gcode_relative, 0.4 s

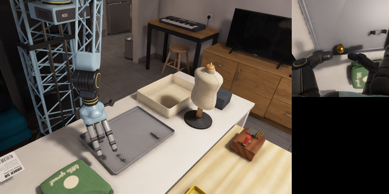R 623 -308 67, 1 0 -100, 92 -39 0, 40, tips 0 -33 158, 30 125 157, 0 30 160, -30 119 162. Camera 1141 -762 717, -43 71 -55, 84 54 4

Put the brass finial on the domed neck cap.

G91 G1 X0.3 Y-2.3 Z-33.9 A0.0 B0.0 C0.0 S39.9
